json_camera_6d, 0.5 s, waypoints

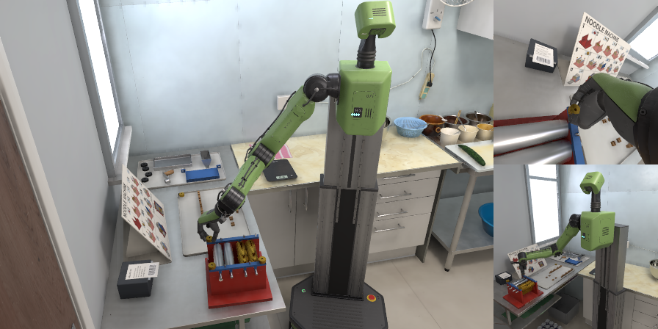R -139 277 1509, 4 88 48, -91 -17 39, 16, tips 15 31 124, 23 63 125, 5 62 124, -10 42 56. Base. Camera 1973, -3 -87 -49
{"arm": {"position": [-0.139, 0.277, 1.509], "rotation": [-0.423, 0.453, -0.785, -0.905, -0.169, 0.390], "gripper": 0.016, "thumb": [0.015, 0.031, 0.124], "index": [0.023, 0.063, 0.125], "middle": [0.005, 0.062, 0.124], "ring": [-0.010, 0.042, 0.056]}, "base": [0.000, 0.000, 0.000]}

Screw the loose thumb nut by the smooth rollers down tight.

{"arm": {"position": [-0.140, 0.276, 1.508], "rotation": [-0.719, 0.353, -0.599, -0.693, -0.295, 0.658], "gripper": 0.001, "thumb": [0.018, 0.061, 0.111], "index": [0.021, 0.047, 0.119], "middle": [0.005, 0.049, 0.118], "ring": [-0.010, 0.041, 0.056]}, "base": [0.000, 0.000, 0.000]}
